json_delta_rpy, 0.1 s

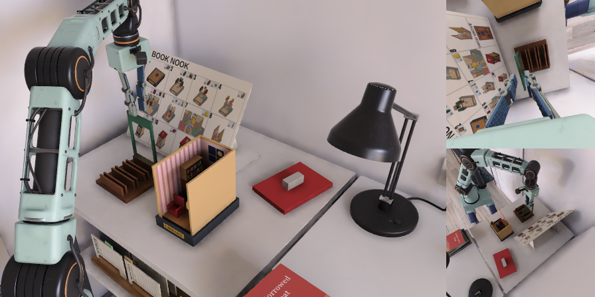R 431 411 224, 1 0 -100, -98 -19 -1, 22. Base. Camera -19 -599 817, 48 67 -57, 80 -60 -3

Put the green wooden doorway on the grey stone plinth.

{"arm": {"position": {"x": -0.1, "y": 0.1, "z": -6.3}}}
